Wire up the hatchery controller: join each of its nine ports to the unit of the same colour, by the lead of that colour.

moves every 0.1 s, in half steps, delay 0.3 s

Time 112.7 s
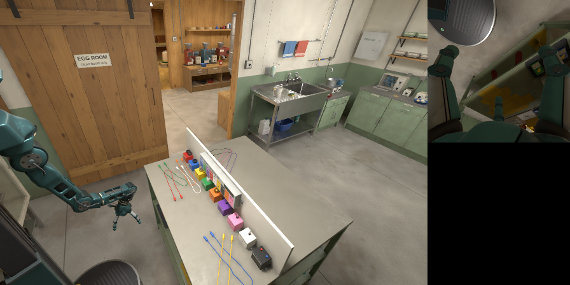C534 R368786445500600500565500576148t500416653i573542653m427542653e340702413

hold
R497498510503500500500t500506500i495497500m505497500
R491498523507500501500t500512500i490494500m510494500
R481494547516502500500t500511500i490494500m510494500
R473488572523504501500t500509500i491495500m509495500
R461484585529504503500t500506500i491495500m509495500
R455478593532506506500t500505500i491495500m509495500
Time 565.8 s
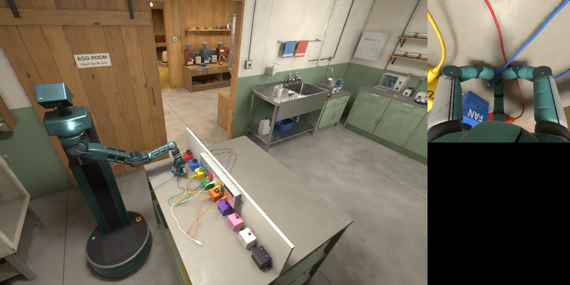C534 R446767533500600500425500566014t500483636i512507636m487507635e374713514

Rt500501500i500499500
R501502498t500499500i501500500m499501500
Rt500498500i501501500m498501500
R498500499t500498499i502501500m497501500
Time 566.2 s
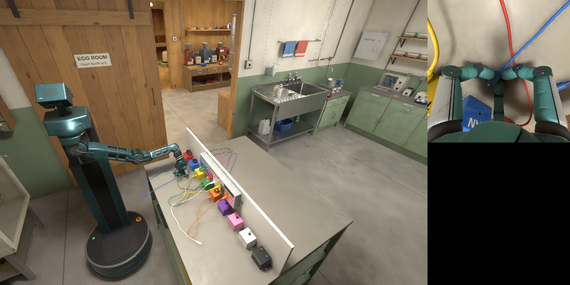C534 R447771534500600500425500566014t500483636i512507635m488507635e375711515

Rt500497499i503502500m497502500
Rt500493500i508504500m493504500
Rt500495501
Ri505503501m495503501
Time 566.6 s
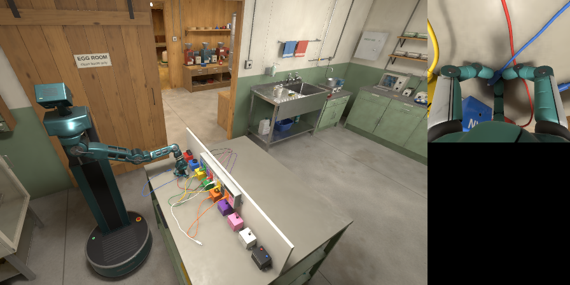C534 R447771534500600500425500566018t500480636i514508636m486508636e375711515

hold
hold
hold
hold
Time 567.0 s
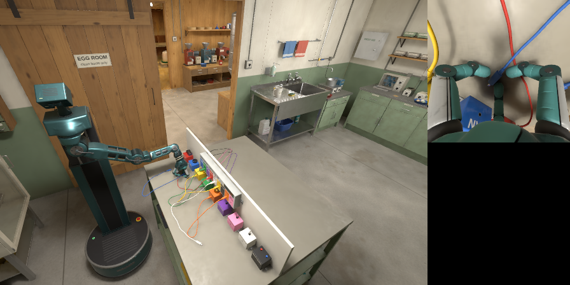C534 R447771534500600500425500566033t500475637i521512636m479512636e375711515

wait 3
R500486500t500499500i502501500m499501500
R498470499
R493452496
R484442491
R478434489
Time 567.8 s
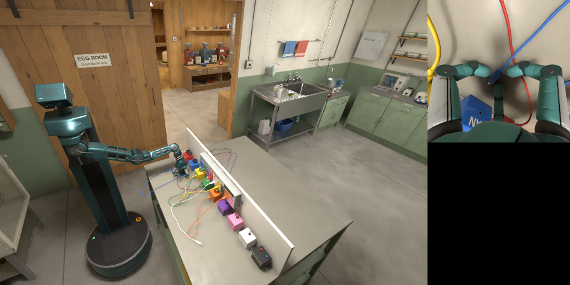C534 R447768534500600500425500566035t500474637i522513636m478513636e375711515

R475432486
R478442486
R482458490
R490478494
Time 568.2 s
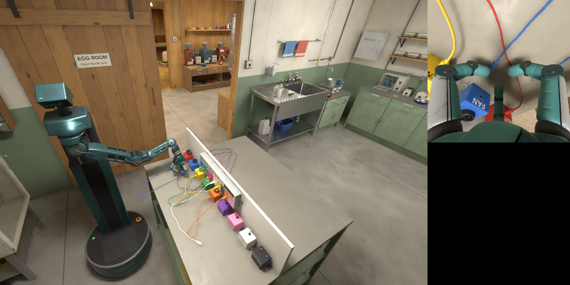C534 R443755531501600500425500566036t500474637i523513636m478513636e373715514

hold
hold
hold
hold
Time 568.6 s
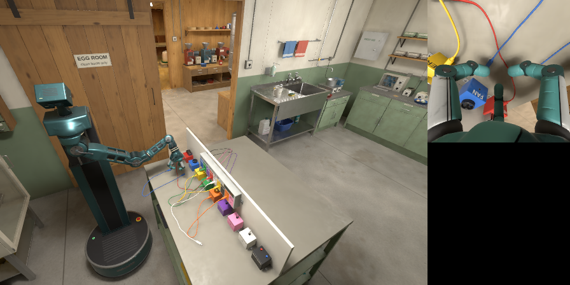C534 R441749530500600500425500566036t500474637i523513636m478513636e372716513

R500498500
hold
R502498501
hold
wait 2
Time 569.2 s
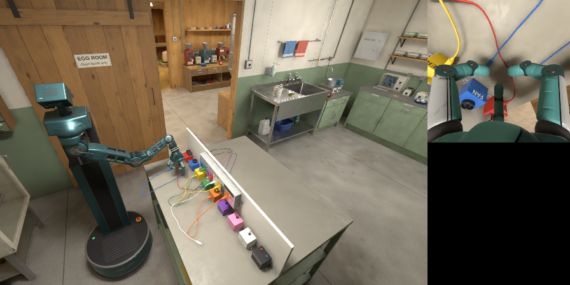C534 R441749530500600500425500566036t500474637i523513636m478513636e373715514

Rt500497502i502501502m498501502
Rt500486511i512507511m487507511
Rt500468516i530518517m469518517
Rt500452513i541523514m459524514
Ri536521505m464521505
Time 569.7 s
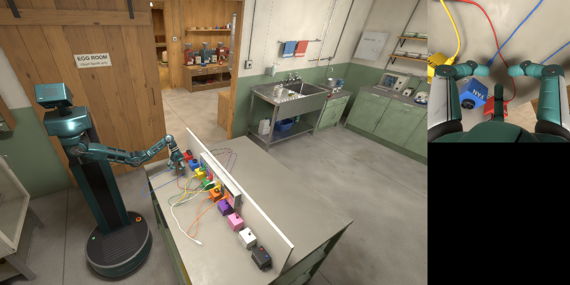C534 R441749530500600500425500566044t500469641i526515640m474515640e373715514

Rt500474499i522513499m478513499
hold
hold
hold
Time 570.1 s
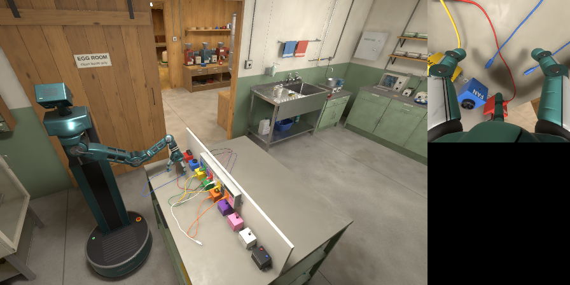C534 R441749530500600500425500566143t500421654i570540654m430540654e373715514

R500492503506502500500t500510500i496498500m504497500
R501484508510504498500t500514500i491495499m509495499
R502470513518510497500i491495499m509495499
R501460517527512496500t500507499i492495499m508495499
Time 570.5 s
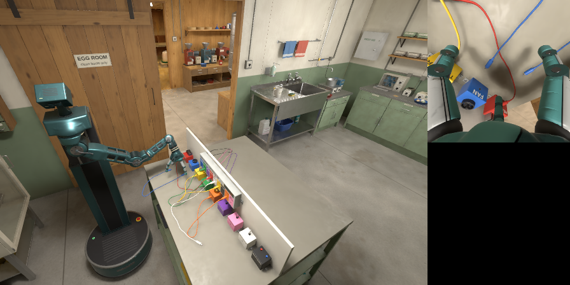C534 R441748530500600501425499566148t500418653i572541653m428541653e373715513

R502452520531514495500t500505500i490494500m510494500
R500452524534516494500t500504500i490494500m510494500
R502450525534518494500t500505500i490494500m510494500
R500450524534516494500t500506500i490494500m510494500
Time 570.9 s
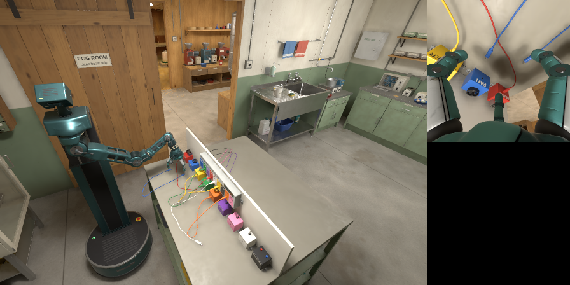C534 R441741534504598518430490571120t500432652i559534652m441534652e375714512

R500450524534516494500t500507500i490494500m510494500
R502452523534516494500t500508500i490494500m510494500
R502452525534516494500t500508500i490494500m510494500
R502450525535516496500t500509500i490494500m510494500
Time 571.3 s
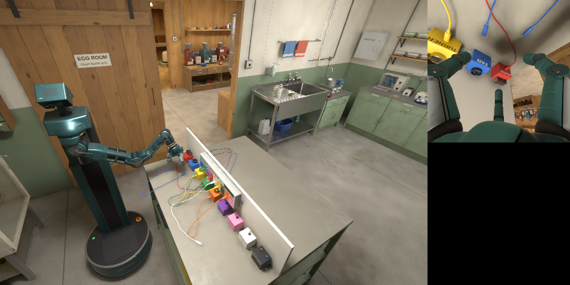C534 R442730540512590541439474575096t500439653i547527652m453527653e376713509

R502450525535516496500t500508500i490494500m510494500
R500452524534516494500t500510500i490494500m511494500
R500452524534516494500t500512500i489494500m511494500
R502452525535516493500t500512500i489494500m511494500
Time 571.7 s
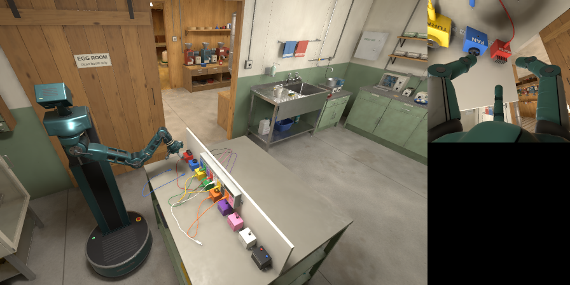C534 R443719546521577560447457573071t500450653i535520653m465520653e377713507

R501452527535516493500t500512500i491495500m506496500
R501452527534516494500t500512500i495497500m505497500
R501452527534516494500t500512500i497498500m504498500
R501452527534516494500t500503499i494497498m506496498
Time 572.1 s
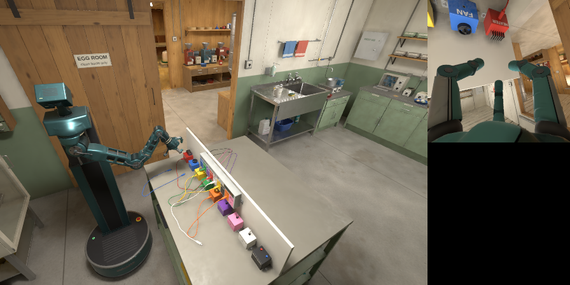C534 R443708552532559574453442567042t500464653i523513653m477513653e376715506

R501452527534514494500t500513494i481489490m519489490
R501452527535514493500t500504500i501500500m499500500
R501454527535516493500t500509497i492495496m509495496
R501454527534516494500t500495503i510506505m491505505
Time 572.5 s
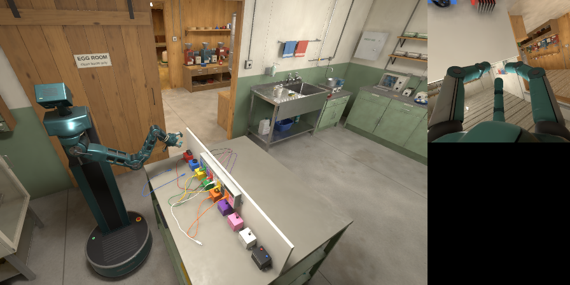C534 R444697558543538582458429556021t500475651i514508650m486508650e375716507

R501454527531516495500t500497502i507504503
R500458524529514493500
R501470517522510495500t500500501m496502501
R501480511515506497500
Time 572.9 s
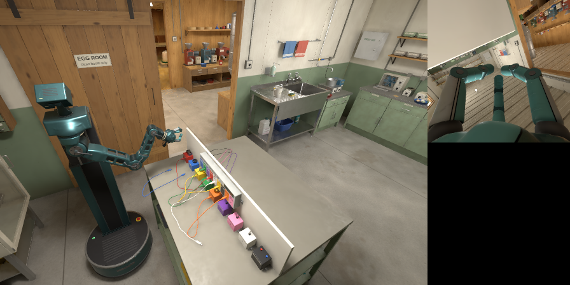C534 R444687564554516582460418542023t500478652i516509651m484509651e373718509

hold
hold
hold
hold
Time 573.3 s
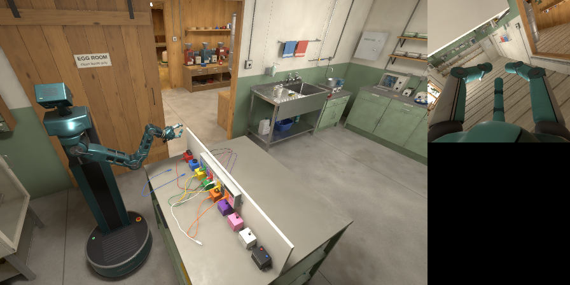C534 R444682567559505581460415534028t500478653i519511652m481511653e371719511

hold
hold
R500502500
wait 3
B504500500
B514500499
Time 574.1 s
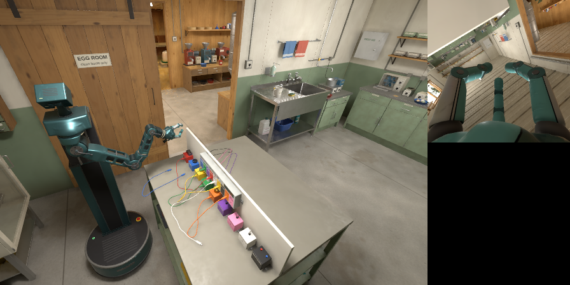C534 R445682567559505581460415534028t500478653i519511652m481511653e371719510

B529500498
B544500497
B554500496
B559500496
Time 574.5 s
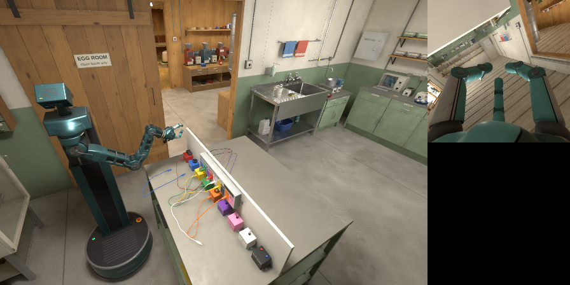C534 R447682563559505581460415535028t500478653i519511652m481511653e374719505

B559500496
B554500496
B545500496
B532500497
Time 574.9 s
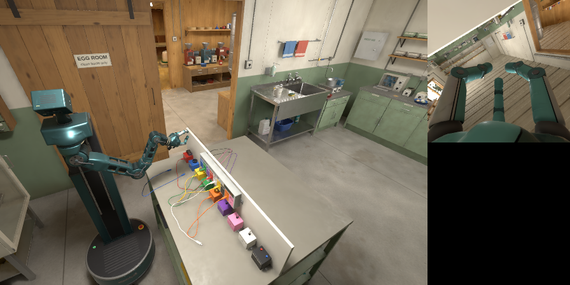C534 R460682539560505580461415534028t500478653i519511652m481511653e386719484

B517500499
hold
hold
hold
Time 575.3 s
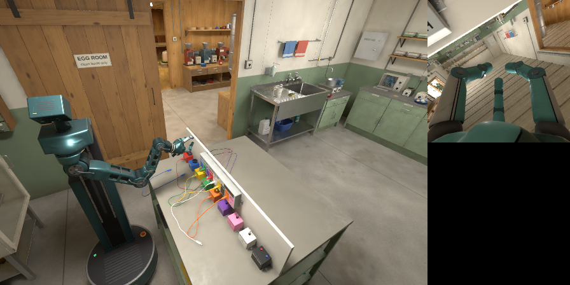C534 R468682524560505580461415535028t500478653i519511652m481511653e393719470

hold
hold
hold
hold
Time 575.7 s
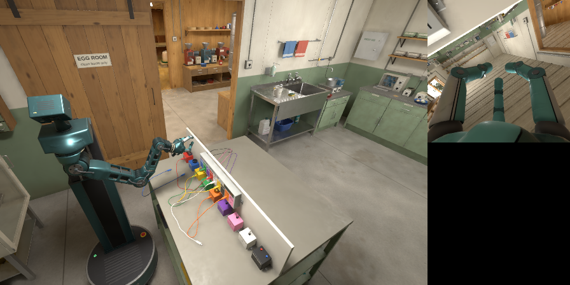C534 R467682526560505580461415535028t500478653i519511652m481511653e393719471

hold
hold
hold
R494514498503504508500
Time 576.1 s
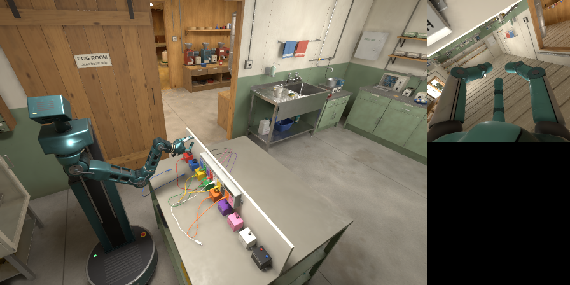C534 R467682526560505580461415535028t500478653i519511652m481511653e393719471

R487530497509508518500
R479544497513512524500
R474552496515514529500
R474554496515514531500
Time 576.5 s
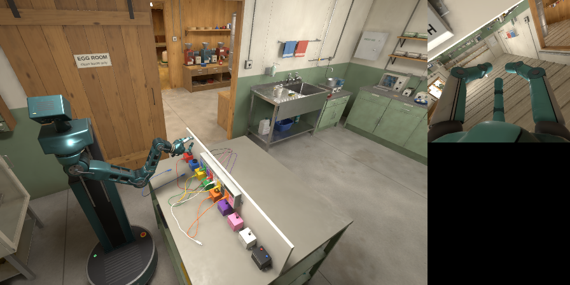C534 R466685525562506578467412533028t500478653i519511652m481511653e391721471

R475556495517514533500
R475556495515514531500
R474556496515514531500
R474556496515514531500
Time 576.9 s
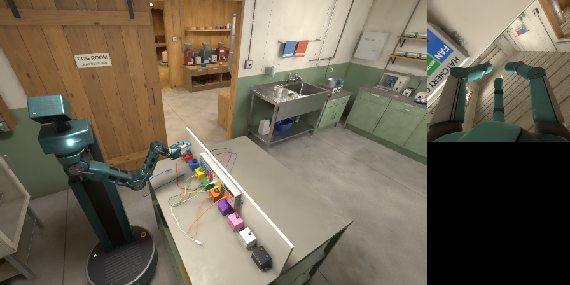C534 R462695524568512573488404526028t500478653i519511652m481511653e388725470

R475556495517514533500
R475554495517514533500
R477554496517514530500
R477556496515514531500
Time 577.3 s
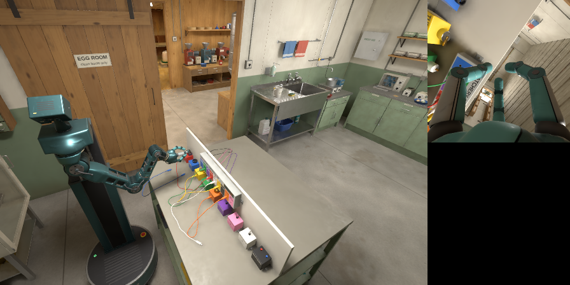C534 R456707523571520567513402515028t500478653i519511652m481511653e382730469

R475554495515514531500
R475554495515514531500
R475554495515514531500
R475554495517514533500
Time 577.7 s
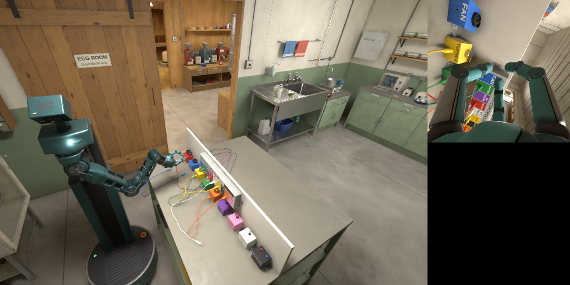C534 R451721522573530561539408499028t500478653i519511652m481511653e376736466

R475556495518514531500
R477556496517514530500
R478556495515514531500
R477554493515514531500
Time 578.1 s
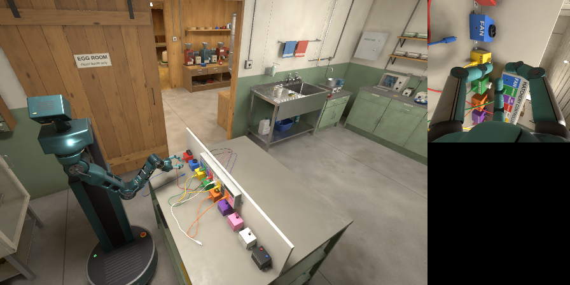C534 R446733521571540558558420483028t500478653i519511652m481511653e371740462

R475554495515514531500
R475554495515514531500
R478554495517514530500
R481548494515512526500
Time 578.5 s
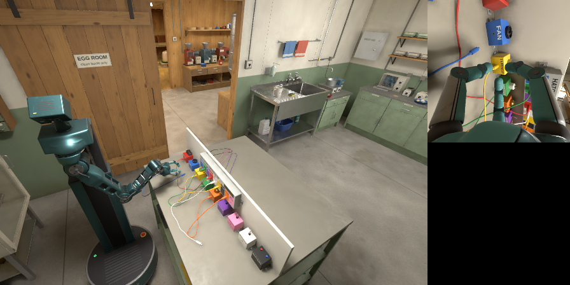C534 R441745519567550556572438468028t500478653i519511652m481511653e366743459

R484538497512510520500
R491520498505504512500
hold
R500500500502500501500
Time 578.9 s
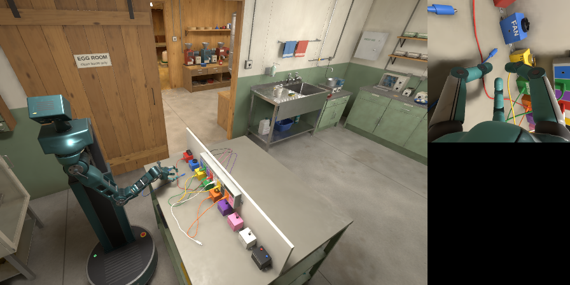C534 R436755518562556555579457456028t500478653i519511652m481511653e361746456

hold
R500500500500500500500
hold
hold
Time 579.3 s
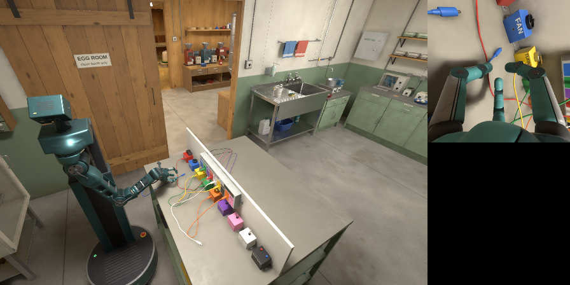C534 R436756518560557555580459455028t500478653i519511652m481511653e361746455

R508502509
R517506520
R528512535
R536514544
R539518547
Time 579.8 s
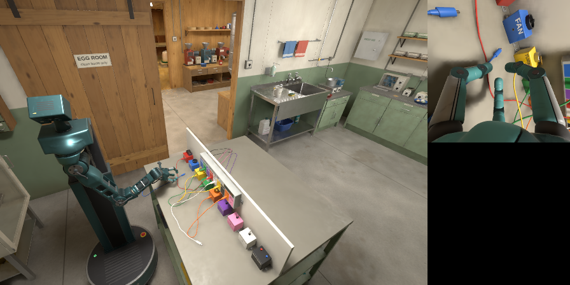C534 R438757520560557555580459455028t500478653i519511652m481511653e362745456

R537520542
R528520532
R517518520
R509516511
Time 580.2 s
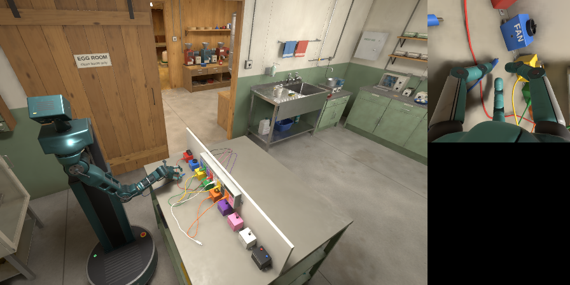C534 R445761530560558555580459455028t500478653i519511652m481511653e369741462

R505512504
R502512501
R500514500t500503500i498499500m503499500
R500512500t500509500i493496500m507496500
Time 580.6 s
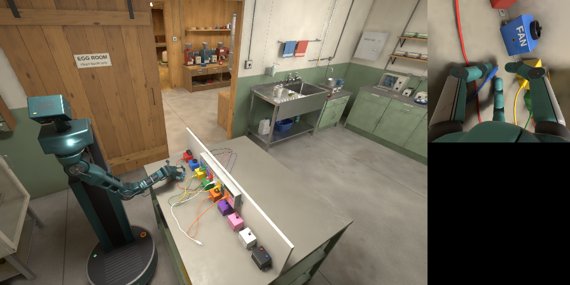C534 R448764533560557555580459455028t500478653i519511652m481511653e370740463

R501508498t500502499i498499499m502499499
R501508498t500504499i495497498m505497498
R500508500t500503499i495497498m505497498
R498506499
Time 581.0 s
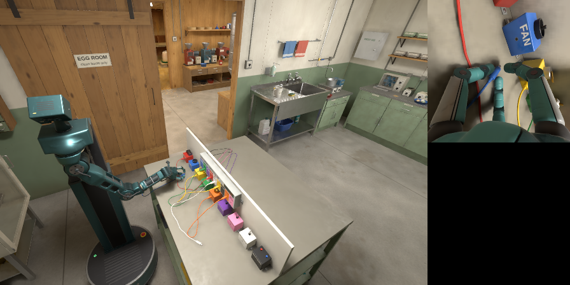C534 R448766533560557555580459455017t500484652i515509652m485508652e370740463

hold
hold
R500502500
hold
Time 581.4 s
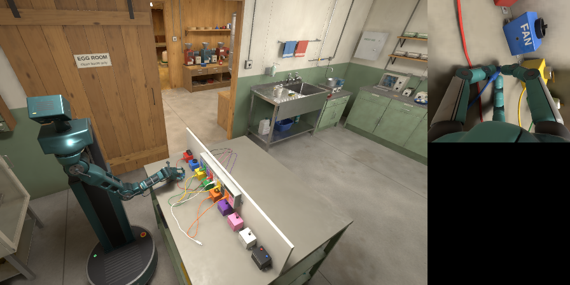C534 R448766533561557556580459455011t500486652i510506650m487507652e370740463

R500500500
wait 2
R500498500
R500496500
R500492500
R500490500
R500486500
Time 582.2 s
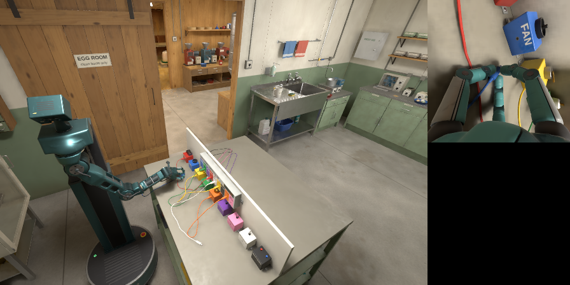C534 R448766533560557555580459455011t500485652i510506650m487507652e370740463

R500484500
R500480500
R500474500
R500462500
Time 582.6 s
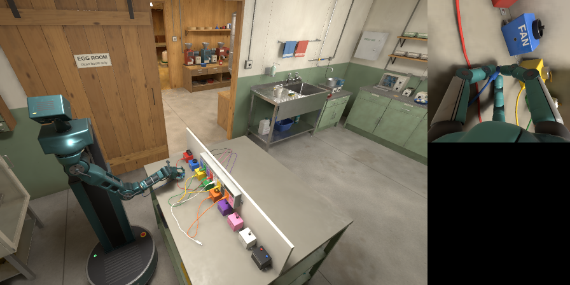C534 R448764533560557555580459455011t500485652i510506650m487507652e371740463

R502450501
R508446509500506500500
R513450519500514500500
R520464532500522500500
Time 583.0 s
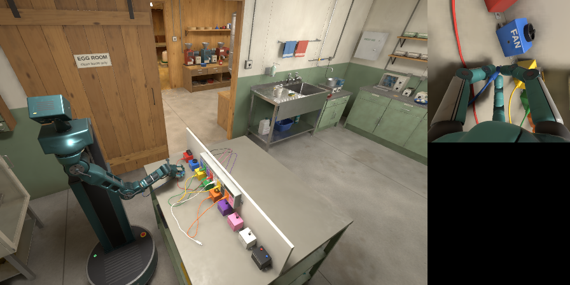C534 R448757533560557555580459455011t500485652i510506650m487507652e373738464

R526474540500526500500
R524484536500524500500
R516490527500520500500
R508494512
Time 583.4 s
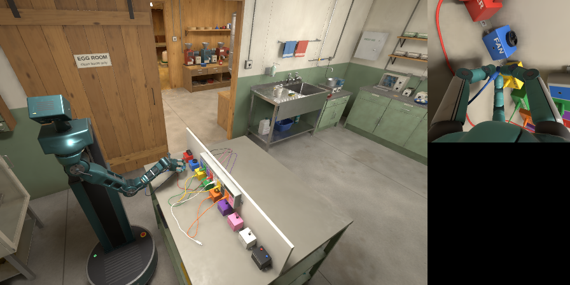C534 R452748538566558548574459446011t500485652i510506650m487507652e375734470

R502496504
hold
hold
hold
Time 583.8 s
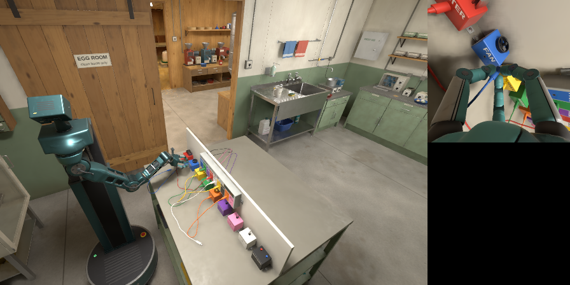C534 R455746542571558540567459438011t500485652i510506650m487507652e376733474

R507502504
R515504507
R526506512t500503499m502498499
R532508514
R531508516
